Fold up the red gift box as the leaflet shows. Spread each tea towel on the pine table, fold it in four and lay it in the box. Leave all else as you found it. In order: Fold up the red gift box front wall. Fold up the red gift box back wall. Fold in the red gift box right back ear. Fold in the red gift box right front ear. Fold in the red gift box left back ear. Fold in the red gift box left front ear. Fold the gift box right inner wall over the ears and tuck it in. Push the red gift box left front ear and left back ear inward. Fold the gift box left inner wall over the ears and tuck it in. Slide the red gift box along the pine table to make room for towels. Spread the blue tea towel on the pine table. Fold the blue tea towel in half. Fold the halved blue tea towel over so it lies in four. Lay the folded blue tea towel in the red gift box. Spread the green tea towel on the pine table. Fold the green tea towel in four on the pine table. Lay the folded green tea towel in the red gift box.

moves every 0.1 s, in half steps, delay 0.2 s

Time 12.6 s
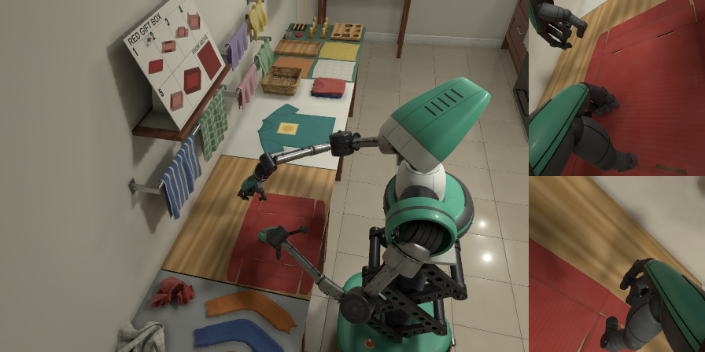C543 R473804539517598496404518523028t517517607i516576607m506544574r490540566l479539560e566759571 L493815487500600499529499404073t515497625i521410626m504409625r488408622l472407608e556786408

hold
hold
L500504500
L500508500
L501512498
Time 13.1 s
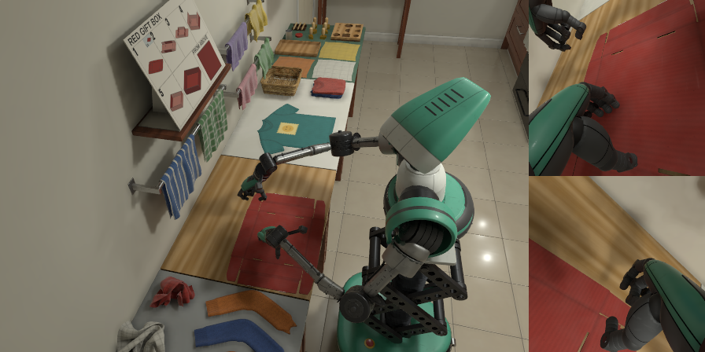C543 R473804539517598496404518523028t517517607i516576607m506544574r490540566l479539560e566759571 L493815488500600500528500404073t515497625i521410626m504409625r488408622l472407608e556786408

L501512498
L500512500
L500510500
L500510500
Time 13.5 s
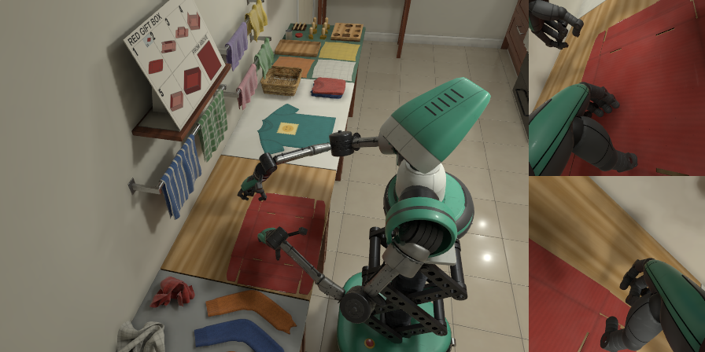C543 R473804539517598496404518523028t517517607i516576607m506544574r490540566l479539560e566759571 L493818487500600500528500404073t515497625i521410626m504409625r488408622l472407608e557787408

L500512500
L502512501
L503512500
L500498500
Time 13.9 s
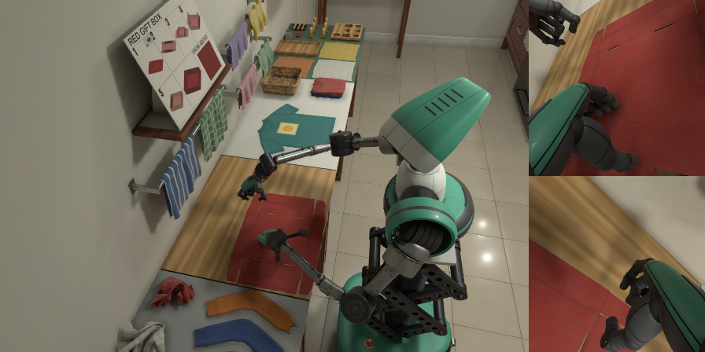C543 R473804539517598496404517523028t517517607i516576607m506544574r490540566l479539560e566759571 L492820488500600500529500404072t515497625i521410626m504410625r488408622l472407608e558787408

hold
L500500500m500499501
hold
Lm500499500
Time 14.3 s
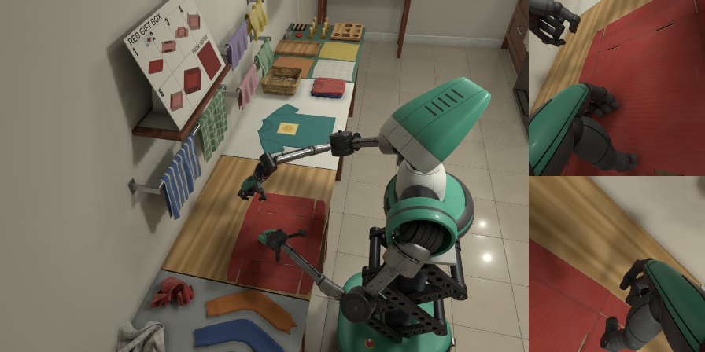C543 R473804539517598496404518523028t517517607i516576607m506544574r490540566l479539560e566759571 L492820488500600500529500404073t515497625i521410626m504410625r488408622l472407608e557787408

hold
L500502500
L500506500
L501508498
L501510498
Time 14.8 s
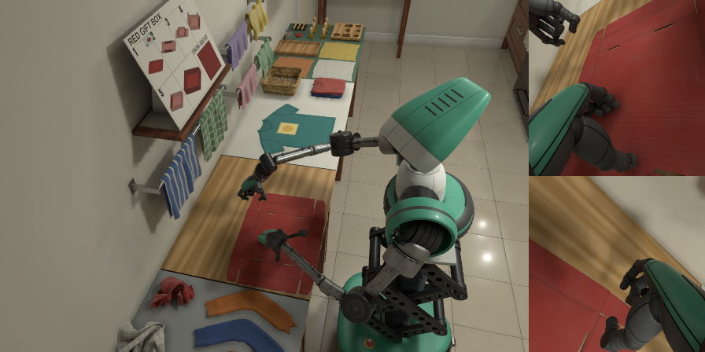C543 R473804539517598496404518523028t517517607i516576607m506544574r490540566l479539560e566759571 L493820488500600500529500404073t515497625i521410626m504409625r488408622l472407608e558787408

Lm500500501
L501512498
L503512500i500499500
L506512502
L510512506
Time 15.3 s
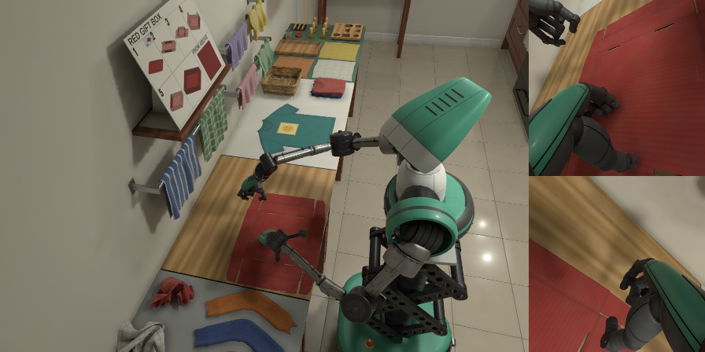C543 R473804539517598496404517523028t517517607i516576607m506544574r490540566l479539560e566759571 L493820488499600500529501404073t515497625i521410626m504409625r488408622l472407608e558787408

L517514511
L521512515t501498500
L523514517m502498501
L523514517t503497500
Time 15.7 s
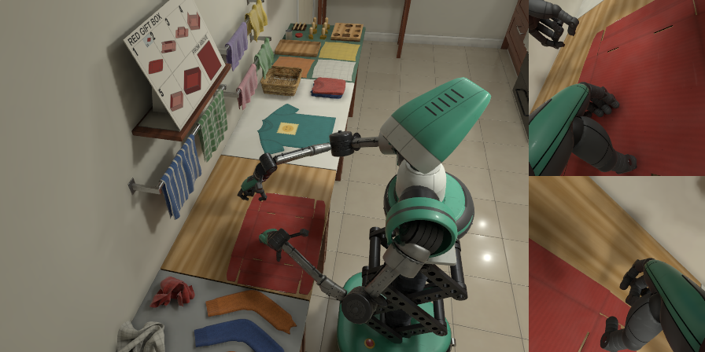C543 R473804538517598496404517523028t517517607i516576607m506544574r490540566l479539560e566759571 L494820489499600501529501404074t513499624i521409625m503411625r488408622l472407608e558788409

L523512517m502497502
L520514514m502496501
L517514511t503497500
L514512509m502495501
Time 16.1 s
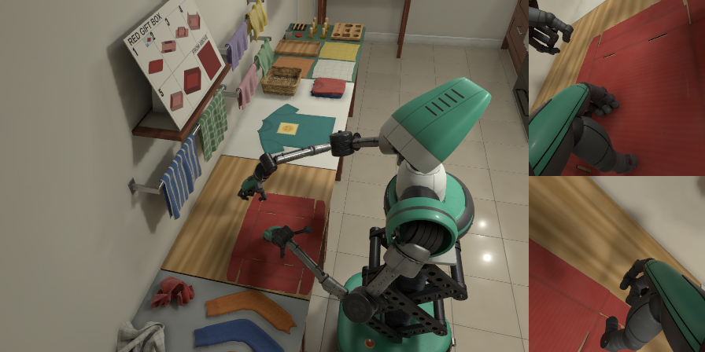C543 R473804538517598496404517523028t517517607i516576607m506544574r490540566l479539560e566759571 L498820492499600501529501404073t514498624i521409625m504412625r488408622l472407608e559789409

hold
Li500501500m501495502
hold
L504514501t502498501
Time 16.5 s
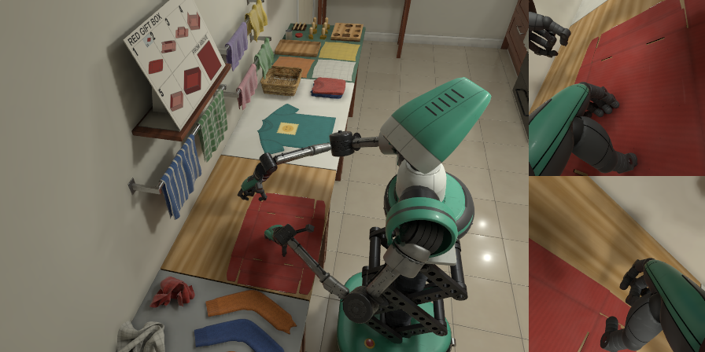C543 R473804539517598496404517523028t517517607i516576607m506544574r490540566l479539560e566759571 L499820494499600501529501404071t516496624i521409625m504411625r488408622l472407608e560789410

Lt501499501m501494501
hold
R494508498 L504514501
R485530490 Lm501494501
R476548485500500503500 Lt501500500m501494501
R473554482502500504500 Lt500501500m501494501
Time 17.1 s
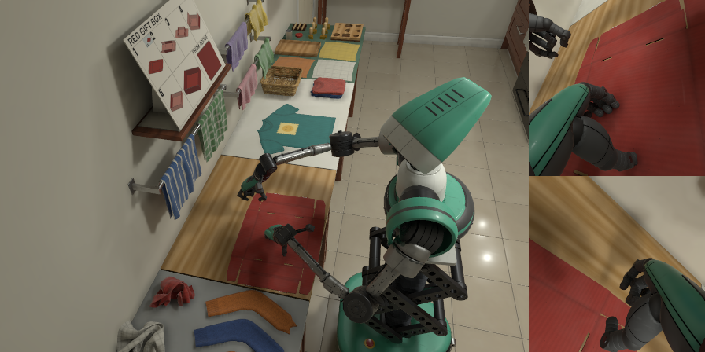C543 R472806538517598496404517523028t517517607i516576607m506544574r490540566l479539560e565759570 L499820494499600501529501404071t516496625i521410625m504410625r488408622l472407608e560789410

R471554481502500504500
R471556481502500504500 Lm501493501
R477548483 L503512500
R486526491500500503500 Lt500501500
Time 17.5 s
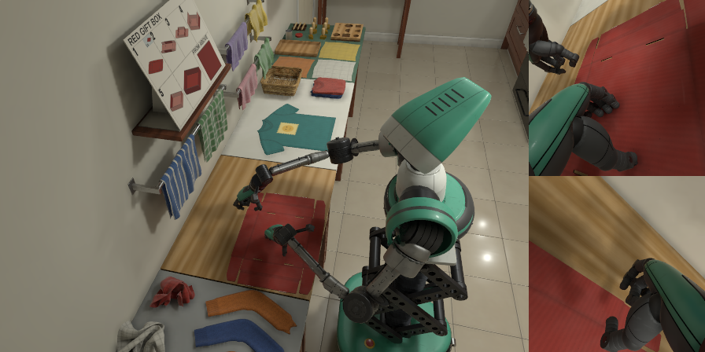C543 R466818534515599496404515524028t517517607i516576607m506544574r490540566l479539560e562761561 L499820494499600501529501404071t516496625i521410625m504410625r488408622l472407608e560789410

Lt500502500
hold
Lt499502499m500494500
R500502500 Lt499502499
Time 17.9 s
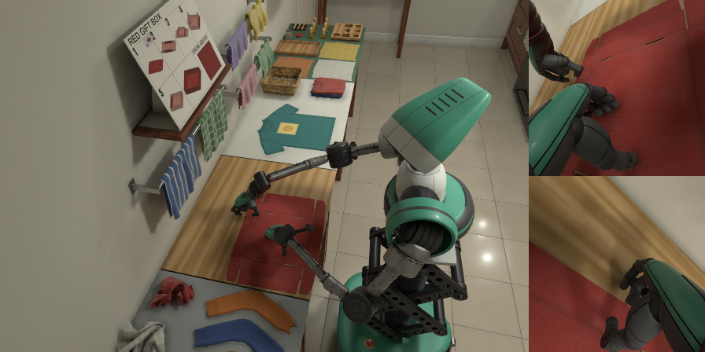C543 R464821532514599497404514524028t517517607i516576607m506544574r490540566l479539560e562762558 L499820494499600501529501404072t516496625i521410625m504409626r488408622l472407608e560789410

R500504500 Lt499502499m500494500
R499506502 Lt499503500
R499508502 L502512501
R500508500
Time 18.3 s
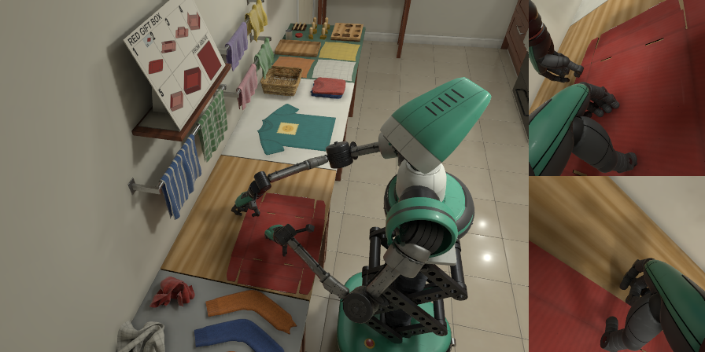C543 R464821532514599497404514524028t517517607i516576607m506544574r490540566l479539560e562762558 L499820494499600501529501404073t515497624i521410625m504409625r488408622l472407608e560789410

R500506500 Li500499500m500495501
R499506502 L501514498t500501500
R497508500
R498508499 L501512498m500496501
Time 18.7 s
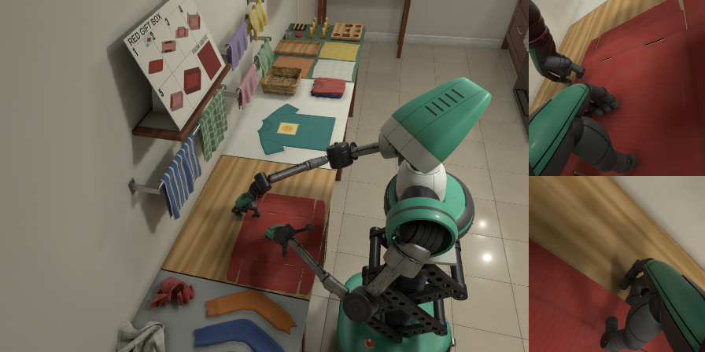C543 R464823532513599497404514524028t517517607i516576607m506544574r490540566l479539560e562762557 L499820494499600501529501404074t515498624i521410626m504408625r488408622l472407608e560789410

R500508500
R499506502 L501514498
R499506502
R498508499
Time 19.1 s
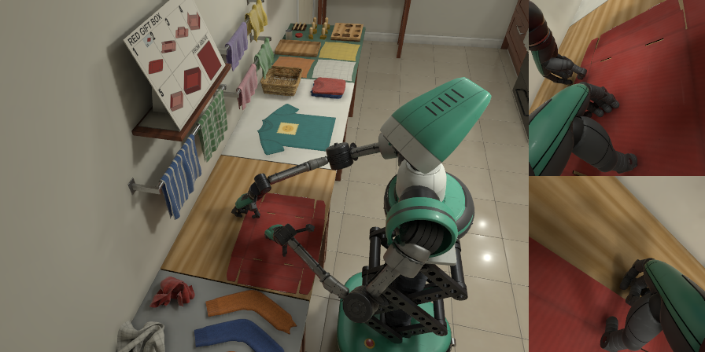C543 R464824532513599497404514524028t517517607i516576607m506544574r490540566l479539560e562763557 L499820494499600501529501404074t515498624i521409625m504408625r488408622l472407608e560789410

R500510500 Lt500501500m500497502
R500500500i500501501
R500500500
Ri500501502 Lt501500500m500497501
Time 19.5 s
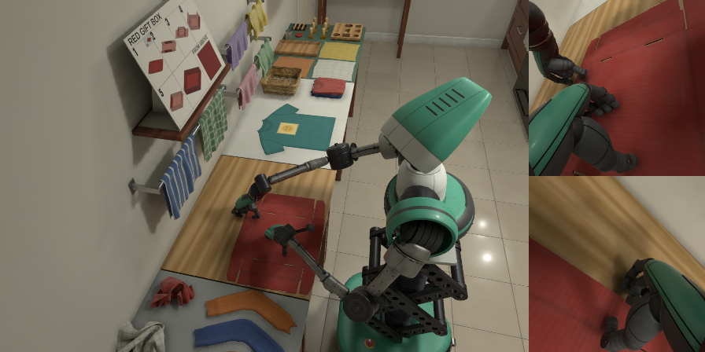C543 R464824532513599497404513524028t517517607i516576607m506544574r490540566l479539560e562763557 L499820494499600501529501404074t515498624i521409625m504408625r488408622l472407608e560789410

L501514498
Lm500498501
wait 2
R501504498i499502500
R504504498
R504504498 Lt501499501
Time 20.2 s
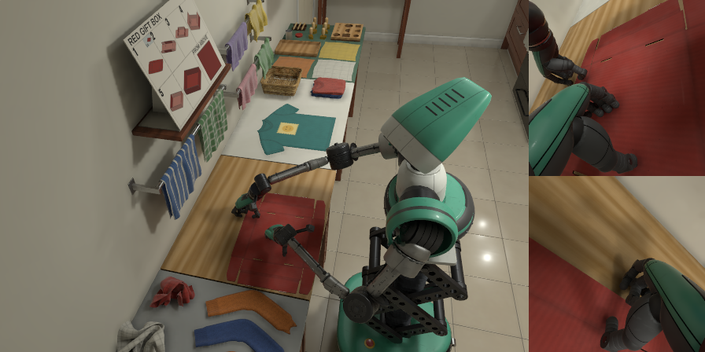C543 R464824532513599497404514524028t517517607i516576608m506544574r490540566l479539560e562763557 L499820494499600501529502404074t515498624i521409625m504408626r488408622l472407608e560789410

R506504500
R506504500
R506504500 Lm500499500
R506504500i500499501 Lt501491500i500505500m500502500
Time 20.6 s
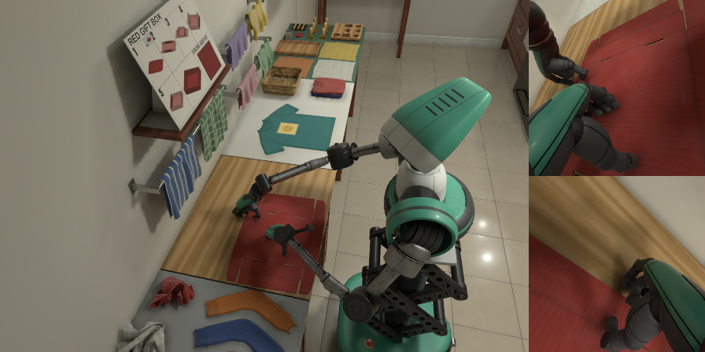C543 R465824532513599496404513524028t517517607i516578607m506544574r490540566l479539560e563764558 L499820494499600501529501404074t515497625i521409625m504408626r488408622l472407608e560789410

R506504500 Lt501481499i500510500m500505499
R506504500 Lt501472498i500514500m500508500
R506504500 Lt501476498i500509500
R506504500500498497500i500499500 Lt501488499i500503500m500502500
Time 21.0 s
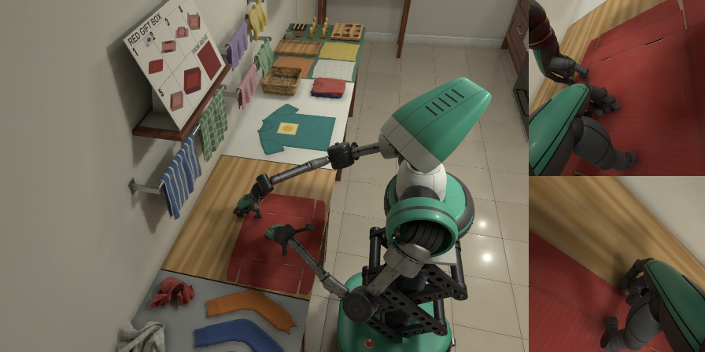C543 R467824532513599497404513524028t517517607i516577608m506544574r490540566l479539560e563764559 L499820493499600500529500404061t515490625i521416625m504412625r488408622l472407608e559789410

L500514500t500502500i500498500m500498500
R506504500 Lt500511501i500496500m500496500
Lt500514501i500494500m500496500
R506504500 Lt500515501i500493500
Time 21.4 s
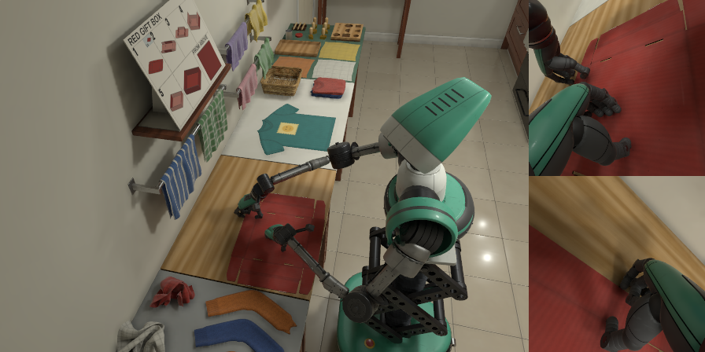C543 R467824532514599497404514523028t517517607i516577608m506544574r490540566l479539560e564765560 L499820494500600501529501404045t516477624i521419625m504414625r488408622l472407608e559789410

Ri500497500 Lt499514501i500493500m500498500
Lt499511500m500498500
Lt499510500
Lt499510500i500498500
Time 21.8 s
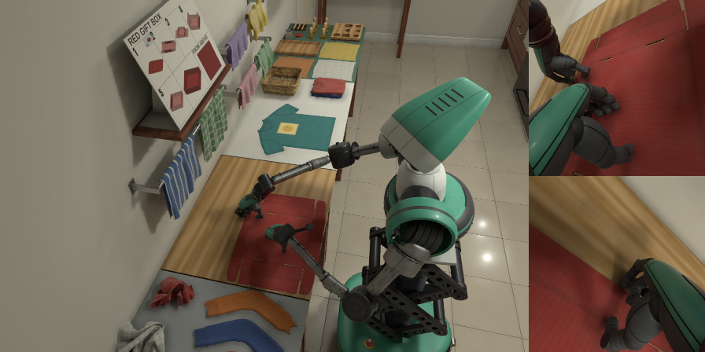C543 R468824532514599497404514523028t517517607i516577607m506544574r490540566l479539560e564765561 L499820494500600500529500404058t516485624i521413625m504412625r488408622l472407608e559789410

hold
R504504498i500497501 Li500498500
R507504498 Lt500507500
R507506498i500496500
R508506496
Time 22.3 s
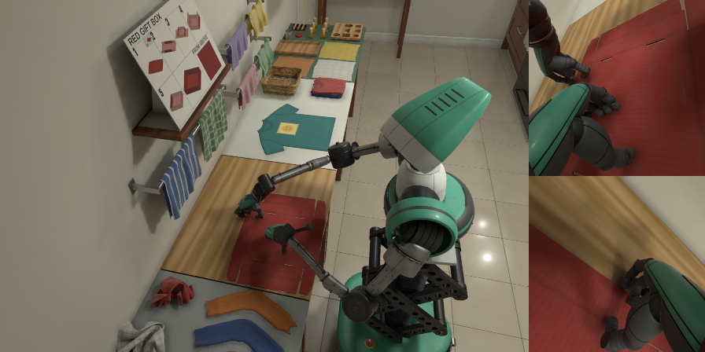C543 R468824532513599497404514523028t517517607i516578608m506544574r490540566l479539560e564765561 L499820494500600500529500404063t515489624i521412625m504411625r488408622l472407608e559789410

R508506496
R508506496
R507508498i501495499
R508508496i501494499
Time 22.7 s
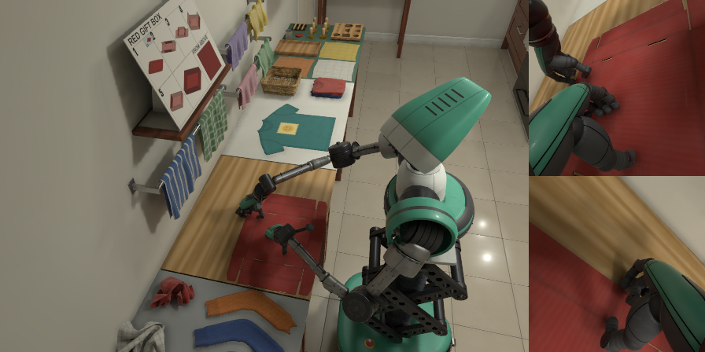C543 R469824531513599497404514523029t517517607i516578608m506544574r490540566l479539560e565766562 L499820494500600500528501404067t515493624i521411625m504411625r488408622l472407608e559789410

hold
R505506497
hold
hold
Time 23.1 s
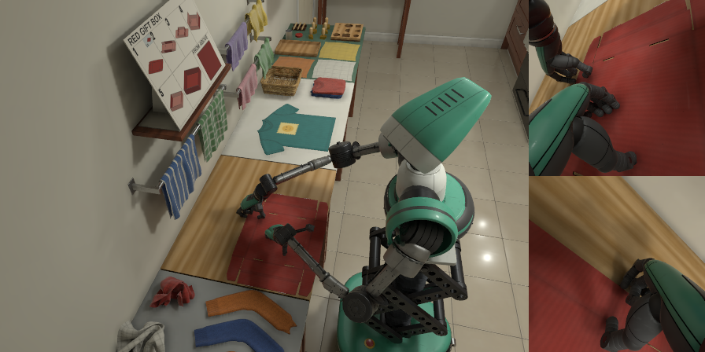C543 R470824531513599497404514523028t517517607i516578607m506544574r490540566l479539560e565766562 L499820494500600501528501404069t515495624i521411625m504411625r488408622l472407608e559789410

R505504497i501494500
R505500497
R504496498i501493499
R504492498
R503488497i501493498
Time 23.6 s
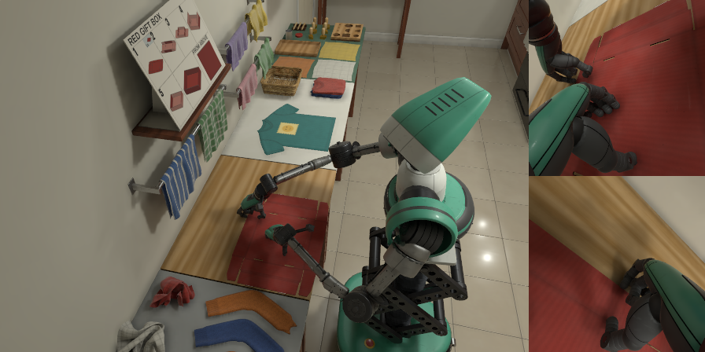C543 R470823531514599497404514523028t517517607i516577608m506544574r490540566l479539560e566766563 L499820494500600501528501404070t515496624i521411625m504411624r488408622l472407608e559789410

R503484497
R505484497
R504486498i500501500
R503488500i499505501
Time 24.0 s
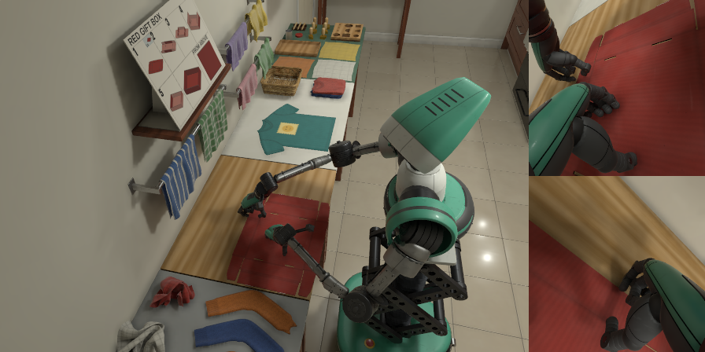C543 R471821531514599497404514523025t517517607i517571607m506544574r490540566l479539560e566766564 L499820494500600501528501404070t515496624i521410625m504411624r488408622l472407608e559789410

R503488500
R504488498
R507490498
R504492498
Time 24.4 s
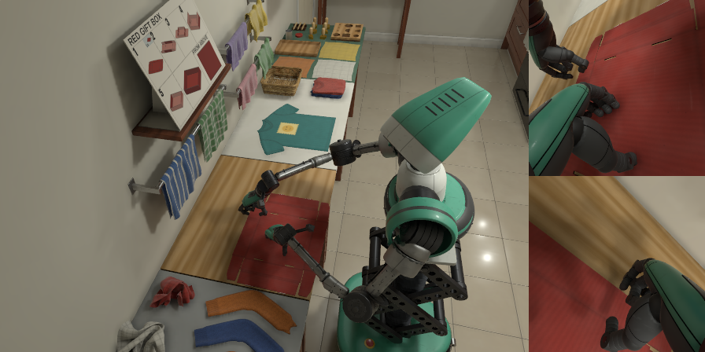C543 R472818531514599497404514523027t516517607i516576607m506544574r490540566l479539560e566765566 L499820494500600501528501404070t515496624i521410625m504411624r488408622l472407608e559789410

R503496500
hold
R500500500
hold
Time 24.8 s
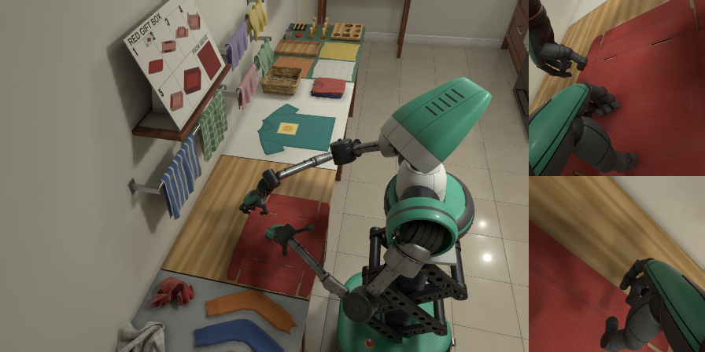C543 R473817530514599497404514523028t516517607i516576608m506544574r490540566l479539560e567765566 L499820494500600501528501404070t515496624i521410625m504411624r488408622l472407608e559789410

hold
R516492509500496503500
R536484517500494506500
R557478525500490506500
R570476525502486507500e557502575
R577476523501484508500
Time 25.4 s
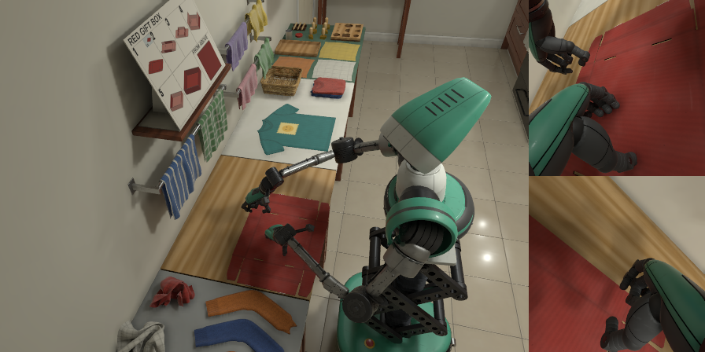C543 R478814533511599497403511520028t516517607i516576608m506544574r490540566l479539560e573767575 L499820494500600501528501404070t515496624i521410625m504411624r488408622l472407608e559789410

R582478517501484508500
R584484508501482508500
R582488499501482508500
R578496488500486513500
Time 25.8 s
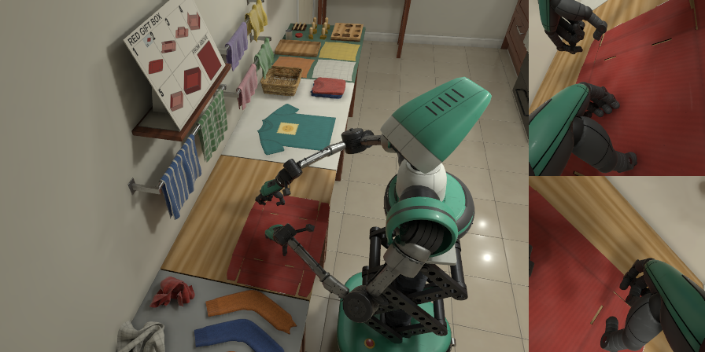C543 R495809537504600500400504509028t516517607i516576608m506544574r490540566l479539560e587767590 L499820494500600501528501404070t515496624i521410625m504411624r488408622l472407608e560789410

R576502478500492518500
R577508471500494521500
R577510468500494521500e560502525
R576514462499494523500e557504516
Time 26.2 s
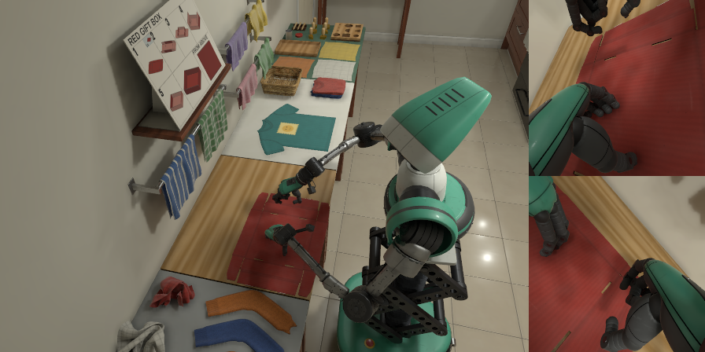C543 R511808535492600500400492501028t516517607i516576608m506544574r490540566l479539560e601768597 L499820494500600501528501404070t515496624i521410625m504411624r488408622l472407608e560789410

R576520457498494521500
R575524451498494521500
R571528447499496523500 L500514497
R562530445500496521500
